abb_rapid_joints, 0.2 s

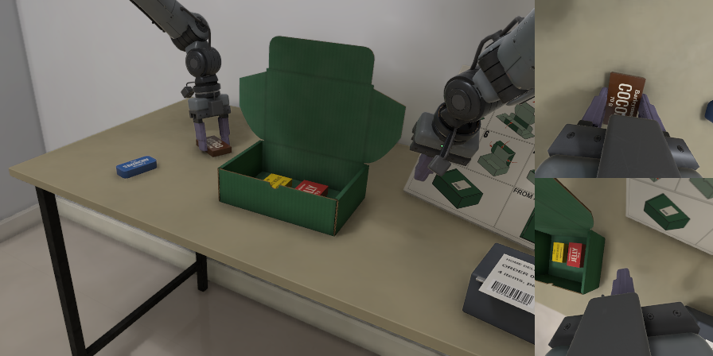R joints -21 54 -32 106 -22 -19 49, 274 -245 139, 32 41 -85, 51 -84 -21, 0. L joints 8 41 -46 67 -48 -22 -25, 295 324 19, -5 -20 -98, -97 25 0, 55. Torso joints 685. Base. Camera -508 -557 522, 67 58 -45, 66 -75 2
T_ROB_R: MoveAbsJ [-20.8,53.5,-31.8,106.0,-22.2,-19.3,49.2], vmax, fine, tool0;
T_ROB_R: g_MoveTo 0.0;
T_ROB_L: MoveAbsJ [8.4,41.1,-46.1,67.1,-47.7,-22.1,-24.8], vmax, fine, tool0;
T_ROB_L: g_MoveTo 54.9;
Set_torso [684.9];
Set_base [0.0,0.0,0.0];

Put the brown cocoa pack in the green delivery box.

T_ROB_R: g_MoveTo 0.2;
T_ROB_L: MoveAbsJ [6.7,45.1,-44.0,75.6,-51.0,-24.1,-19.6], vmax, fine, tool0;
T_ROB_L: g_MoveTo 52.5;
Set_base [-0.2,-0.2,0.0];
